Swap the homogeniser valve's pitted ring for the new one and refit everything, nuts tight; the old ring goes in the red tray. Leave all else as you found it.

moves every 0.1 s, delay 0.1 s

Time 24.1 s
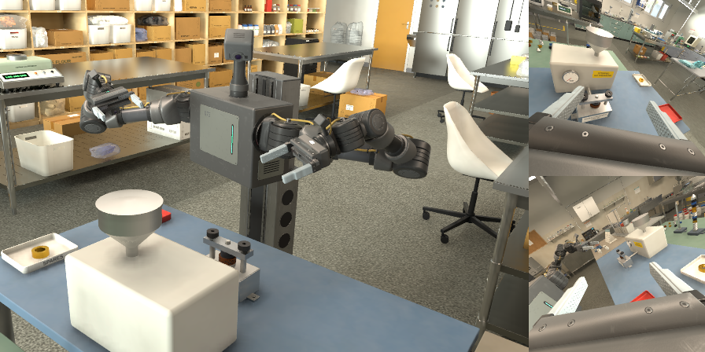C520 R401591620558514420419525447110e346623720 L513601534414533462457491590110e617609595

hold
R500498500 L500498500
R500492500e500492500 L500492500e500492500
R500484500e500484500 L500484500e500484500
R500476500e500477500 L500476500e500477500
R500472501e499473498 L500471501e500474498
R500476500e500477499 L500476501e500478499
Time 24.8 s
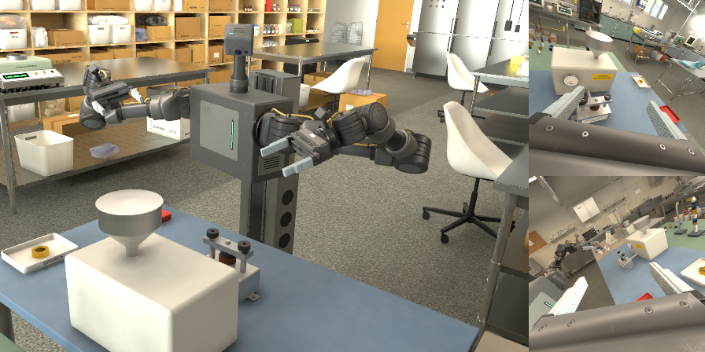C520 R401585620558514420419525447110e345617720 L513595533414533462457491590110e617603595

R500478500e500478500 L500478500e500479500
R500479500e500479500 L500480500e500479500
R500478500e500479500 L500478500e500478500
R500479500e500479500 L500478500e500478500
R500479500e500479500 L500478500e500479500
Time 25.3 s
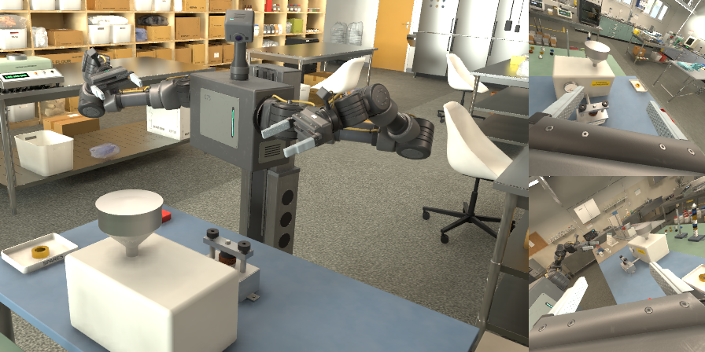C520 R401573620558514420419525447110e345606720 L513583534414533462457491590110e616592594

R500480500e500479501 L500480500e500480500
R500481500e500480501 L500481500e500480501
R500485501e501484502 L500485500e500482502
R500492501e501491502 Le501489502
hold
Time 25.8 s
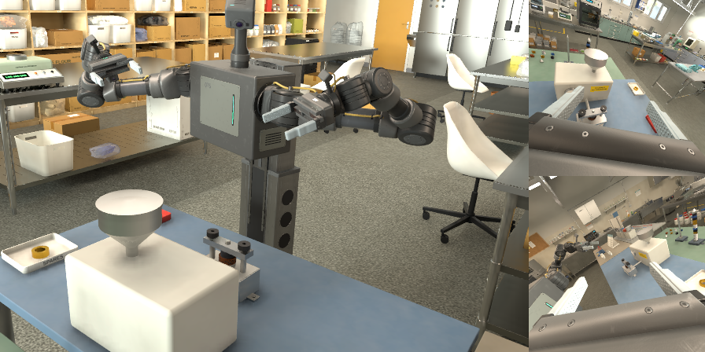C520 R401564620558514420419525447110e345596720 L513574534414533462457491590110e617582594

hold
hold
L500499500
R500499500
B500500498
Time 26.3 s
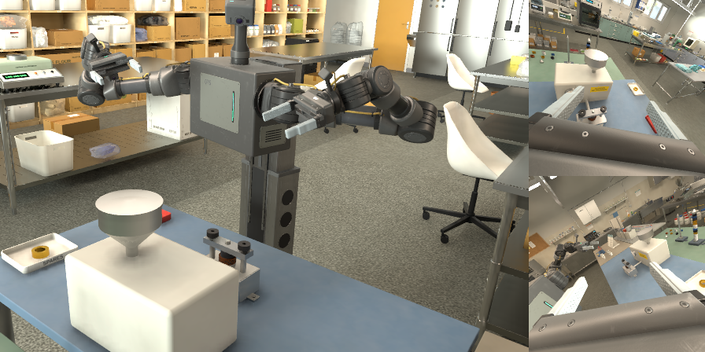C520 R401563620558514420419525447110e346595720 L513573534414533462457491590110e617581595

B500500493
B500500485
B500500476
B500500467
R499499501 L498499501 B500500458
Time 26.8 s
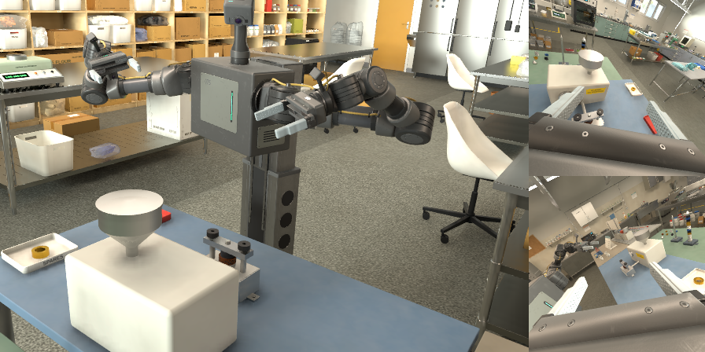C520 R399563624554514417417525451110e347595726 L506573533412533466461491592110e613581590

B500500451
R499500501 B500500444
L499500500 B500500438
R500500501 B500500431
B500500427
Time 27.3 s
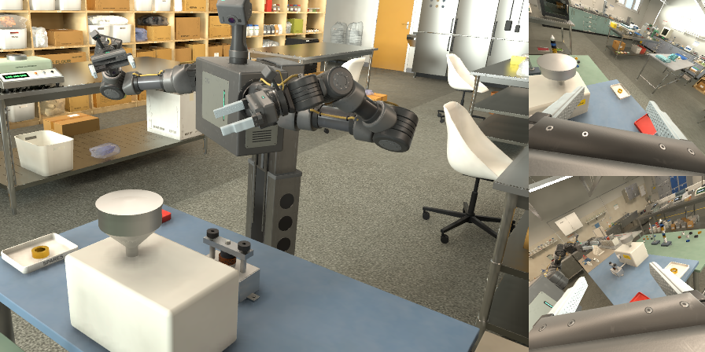C520 R389563645537514408409525468110e358595752 L476573534407533484480491598110e595581570

B500500422
B500500418
R500500501 B500500415
B500500413
B500500413
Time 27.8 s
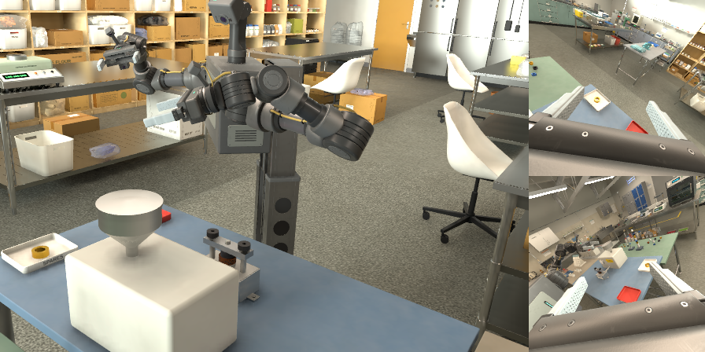C520 R383563680506514401403525498110e390595795 L431573547407533514512491599110e551581543

B500500413
B500500414
L500500500 B500500415
B500500418
B500500421
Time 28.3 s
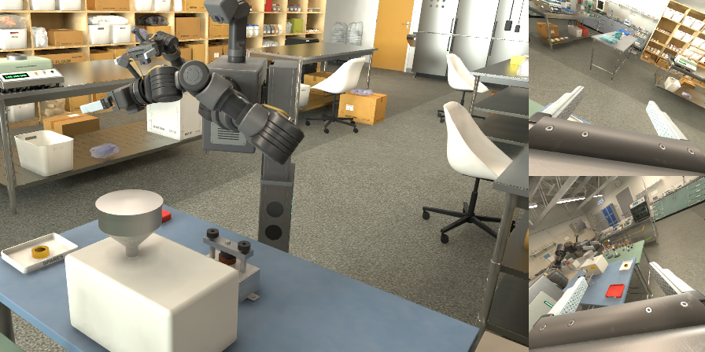C520 R387563711479514403406525524110e421595817 L396573570414533539538491592110e515581534

B500500426
B500500433
B500500438
R500499499 B500500444
L501500499 B500500451
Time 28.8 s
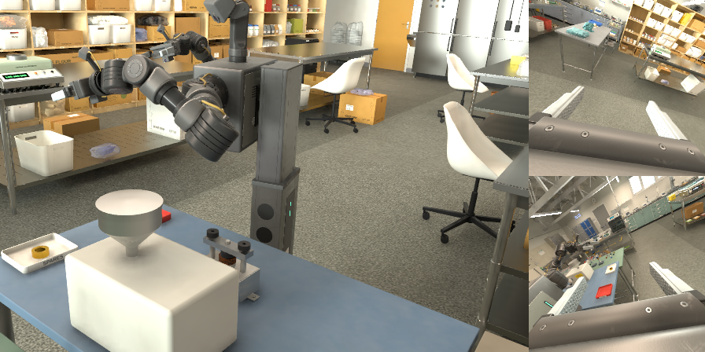C520 R398563737455514412415525547110e458595832 L372573598426533559560491580110e477581533

B500500460
R500500499 B500500468
B500500477
L500499499 B500500485
R499500499 L501499498
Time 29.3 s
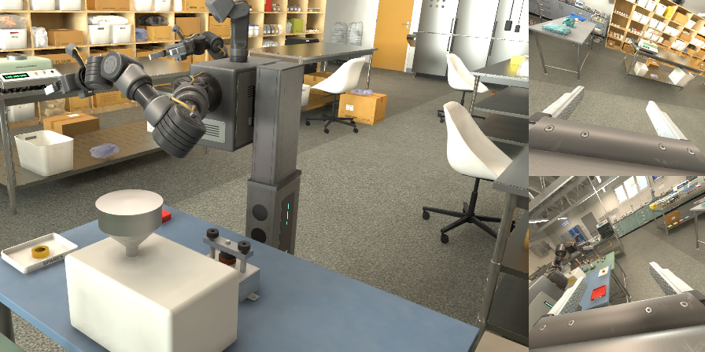C520 R405563748445514418422525557110e479595835 L363573614434533568569491572110e457581537

B495500499
B486500501
B475500501
R505498498 L504499498 B464500500
B455500500
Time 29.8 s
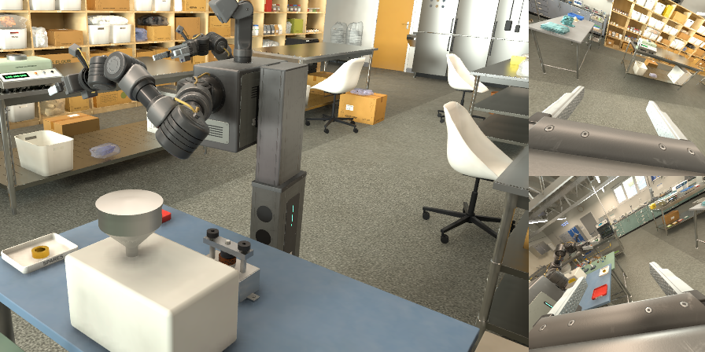C520 R410564746444514418422526557110e485595833 L368573611435533568570491571110e460581535

B448500500
B441500501
B435500500
B430500500
B428500500
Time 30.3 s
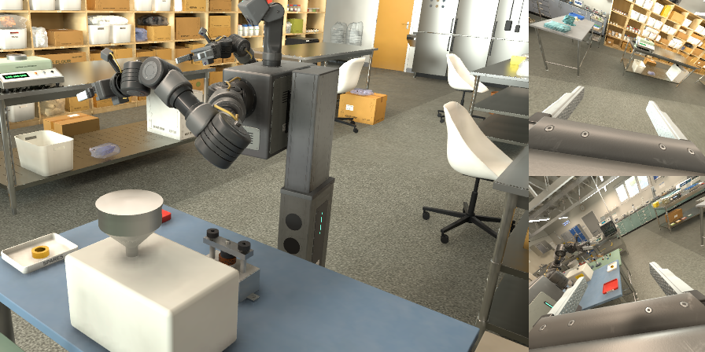C520 R437564732444514418422526557110e509595820 L394573597435533568570491571110e485581522

B428500501
B430500500
B433500500
L499500501 B438500500
B443500500
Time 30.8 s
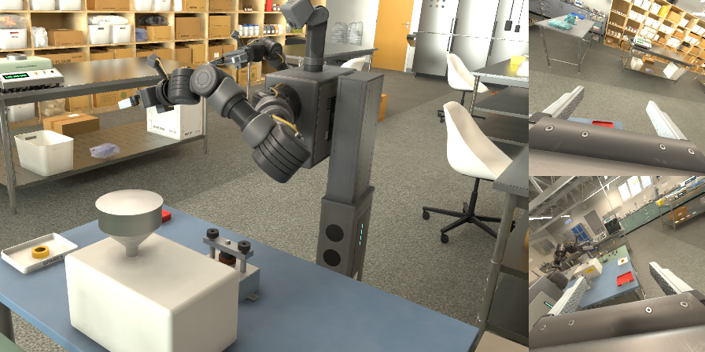C520 R470563714444514418422525557110e541595803 L427573579434533568570491571110e517581505

B450500500
B459500500
B469500500
B479500500
B490500500
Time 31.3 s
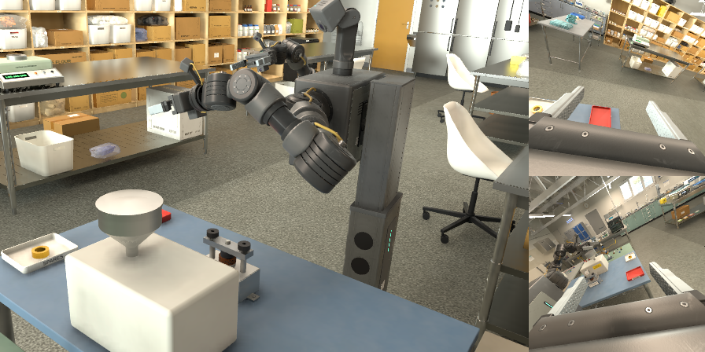C520 R489563703444514418422525557110e563595791 L447573569434533568570491571110e538581493

B497500503
B500500508
B500500516
B500500524
R501499498 B500500532
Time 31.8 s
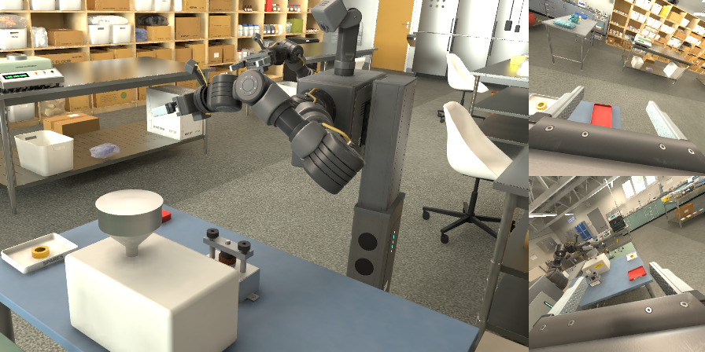C520 R488563701447514417420525555110e562595790 L449573565433533566567491573110e543581491

L501500498 B500500539
B500500546
B500500552
R500500499 B500500559
B500500564
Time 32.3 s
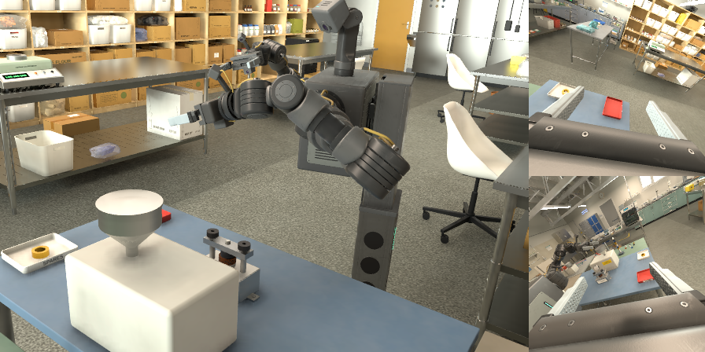C520 R479563685461514409413525542110e539595785 L462573545423533555555491583110e565581488

L501500499 B500500570
B500500574
B500500578
L501499500 B500500581
B500500584
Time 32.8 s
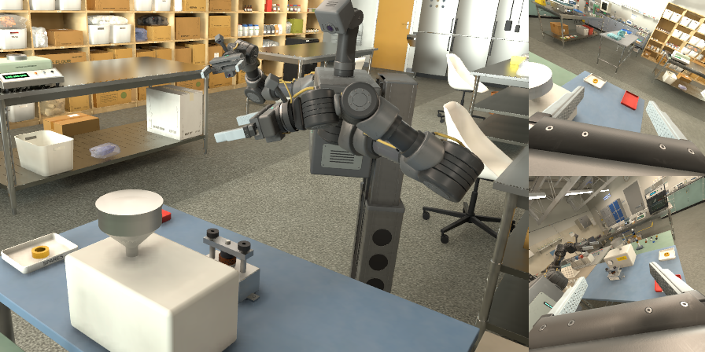C520 R470563657485514402405525518110e503595770 L490573517412533533532491594110e603581489

B500500586
B500500588
B500500589
B500500589
B500500588
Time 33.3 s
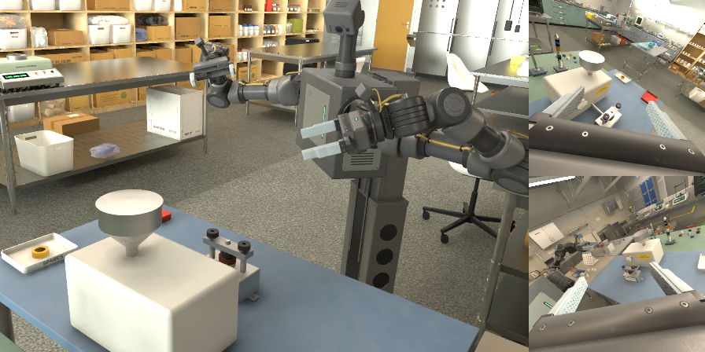C520 R469563622516514402404525487110e466595740 L531573495406533504501491600110e647581503

B500500585
B500500584
B500500583
B500500578
B500500574
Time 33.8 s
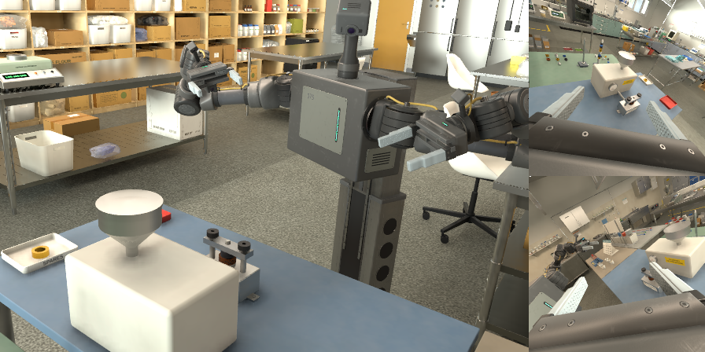C520 R478563589545514412412525459110e440595700 L576573487409533475471491595110e684581530

B500500569
B500500565
B500500558
L499500500 B500500553
B500500547
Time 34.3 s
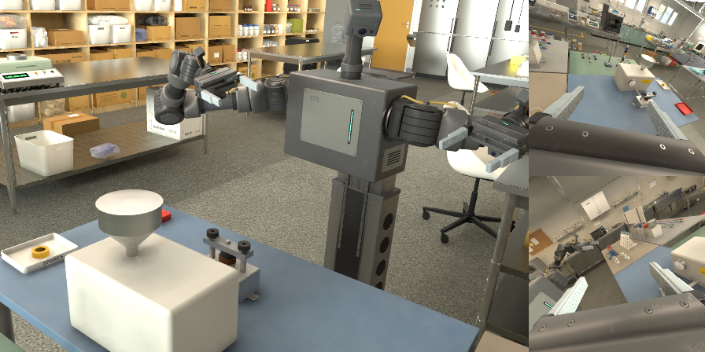C520 R492563566564514425424525440110e428595664 L611573490417533455450491586110e707581558

B500500540
B500500531
R499500501 L499500500 B500500524
B500500516
R499500501 L498500500 B500500509
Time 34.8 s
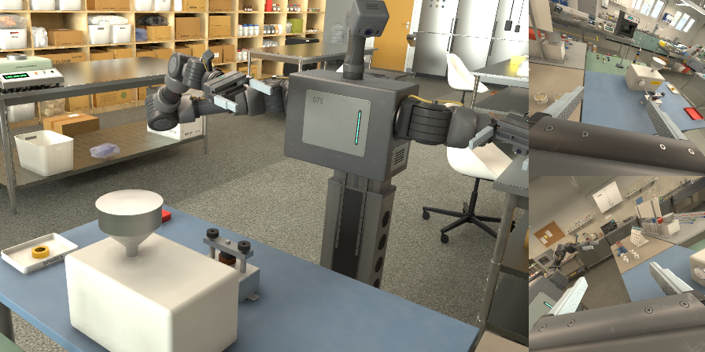C520 R501563556573514433432525431110e426595644 L628573495423533445439491579110e716581576

R499500501
hold
hold
hold
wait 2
L498500499500501500500
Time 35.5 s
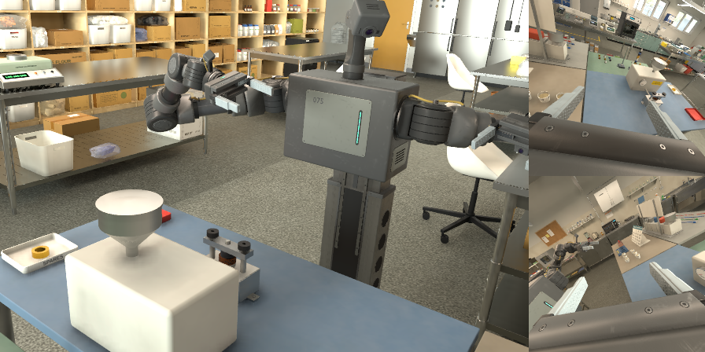C520 R502563556574514434433525430110e425595642 L629573495424533444439491578110e717581577

L495501498500502500500
L492502496500504500500
L489502494499505499500
L485503493499507499500e498501477
L481504491499509499500e497502470
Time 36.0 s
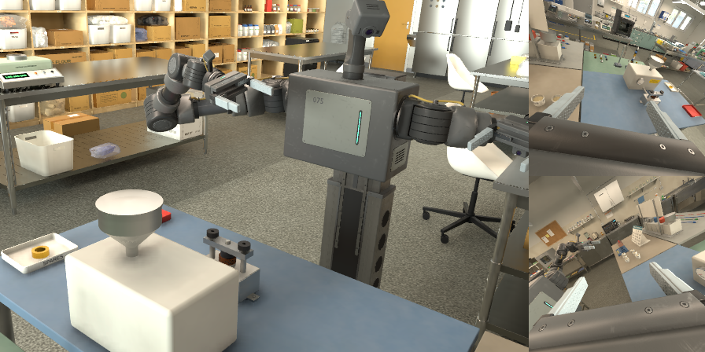C520 R502563556574514434433525430110e425595642 L626574494421533448443492582110e717581574

L477505490499511499500e494502467
L473507489499512498500e492500462
L468507490499513498500e489498460
L464507490498515498500e486496457
L460510490497516497500e483496453
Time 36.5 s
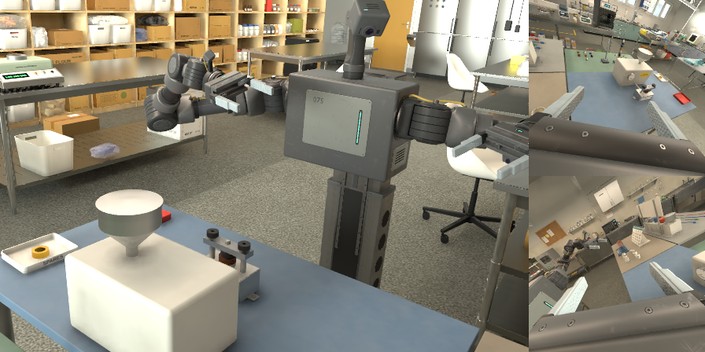C520 R502563556574514434433525430110e425595642 L613577489413535465461495592110e714581557

L457511491497517497500e480495451
L453513493497518497500e476495449
L449514495496519496500e469493447
L447515497495520495500
L444516499494521495500
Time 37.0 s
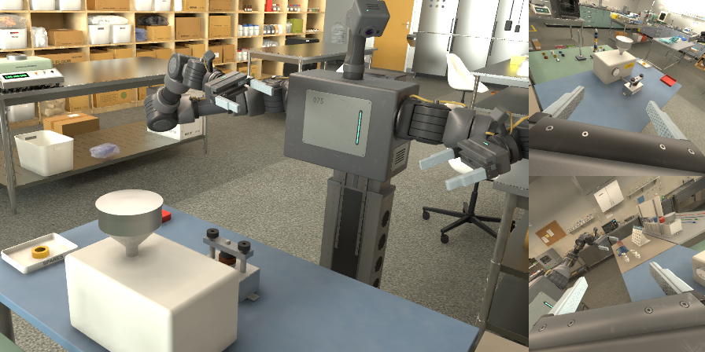C520 R502563556574514434433525431110e425595642 L590583485408539490490502600110e703578533

L443519503494521494500
L441521506493521494500e449484453
L442523509492522493500e446481456
L443524511491522493500e442477461
L444526514490522493500e438479465
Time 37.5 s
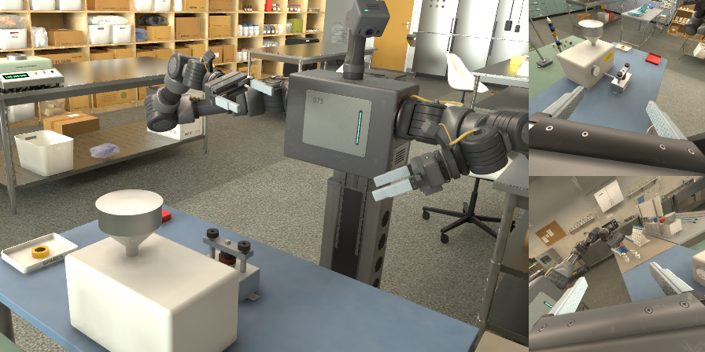C520 R502563556574514434433525431110e425595642 L562593487415549519528512595110e680571508

L447527516489522492500e435478470
L449528518489523492500e431477475
L453529518488523492500e430474482
L456530518487523492500e429474488
L460529517486522492500e429473495
